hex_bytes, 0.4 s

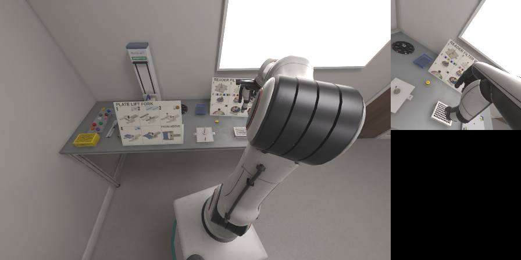R 275 489 622, -1 100 -1, 6 1 100, 43, tips 22 21 177, 22 108 178, 9 62 106, -14 57 94, -30 55 85. Base. Camera 767, 0 76 65, 100 0 0

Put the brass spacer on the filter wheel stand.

40C9C99EB802803A82D4980089C80080379A802800800800800800800800800800800800800
